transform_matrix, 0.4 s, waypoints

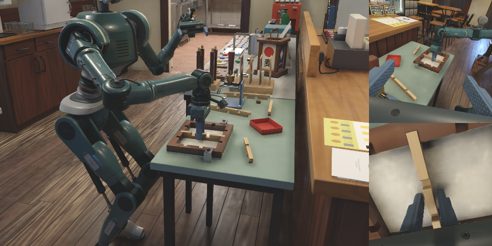R 490 -209 23, 1 0 -100, 0 -100 0, 22. L 334 275 309, 39 -90 -21, -92 -38 -8, 110. Base. Camera 766 -1381 552, -26 89 -37, 96 28 0
right matrix: 1.000 0.001 0.006 0.490 0.001 -1.000 0.000 -0.209 0.006 0.000 -1.000 0.023; gripper: 0.022
left matrix: 0.006 -0.920 0.391 0.334 -0.223 -0.382 -0.897 0.275 0.975 -0.082 -0.208 0.309; gripper: 0.110
base: 0.000 0.000 0.000

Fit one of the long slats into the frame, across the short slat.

right matrix: 1.000 0.002 0.006 0.487 0.002 -1.000 0.000 -0.209 0.006 0.000 -1.000 0.032; gripper: 0.036
